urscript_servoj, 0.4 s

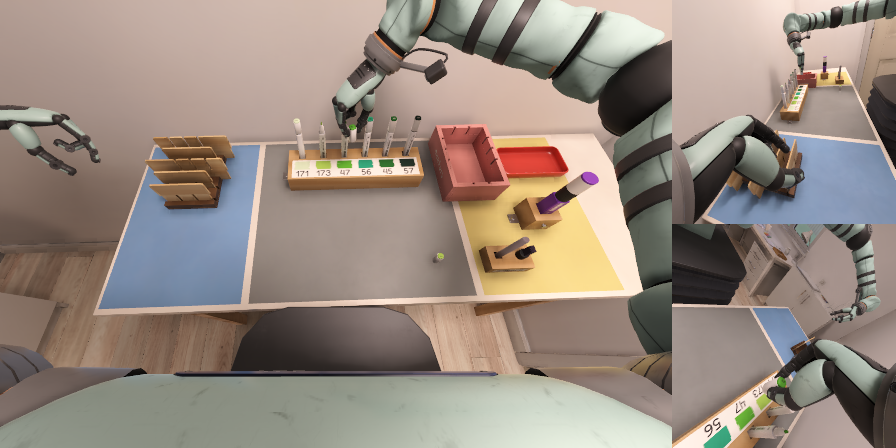R joints 89 43 -71 81 -83 84 94, 492 -29 198, 0 -2 -100, -38 93 -2, 4, tips 13 27 104, 14 49 105, 5 38 52. L joints 98 94 -120 75 -42 94 87, 408 438 205, -44 -36 -82, -64 77 1, 15, tips 13 -20 104, 13 -59 105, 6 -36 62. Torso joints 248. Base. Head 0 57. Camera 123 2 553, 43 0 -90, 0 -100 0
servoj([1.5503, 0.7430, -1.2470, 1.4074, -1.4432, 1.4640, 1.6455]) # right
rq_move(244) # right
set_thumb([0.013, 0.027, 0.104]) # right
set_index([0.014, 0.049, 0.105]) # right
set_middle([0.005, 0.038, 0.052]) # right
servoj([1.7180, 1.6446, -2.0912, 1.3119, -0.7308, 1.6427, 1.5194]) # left
rq_move(207) # left
set_thumb([0.013, -0.020, 0.104]) # left
set_index([0.013, -0.059, 0.105]) # left
set_middle([0.006, -0.036, 0.062]) # left
set_torso([0.248])
set_base([0.000, 0.000, 0.0000])
set_head([-0.0003, 0.9987])

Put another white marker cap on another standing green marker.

servoj([1.5733, 0.6843, -1.2242, 1.2234, -1.4630, 1.3655, 1.8466]) # right
rq_move(253) # right
set_thumb([0.014, 0.038, 0.101]) # right
set_index([0.015, 0.039, 0.102]) # right
set_middle([0.005, 0.037, 0.053]) # right
servoj([1.7184, 1.6451, -2.0911, 1.3128, -0.7310, 1.6426, 1.5199]) # left
rq_move(206) # left
set_index([0.013, -0.059, 0.106]) # left
set_middle([0.006, -0.037, 0.062]) # left
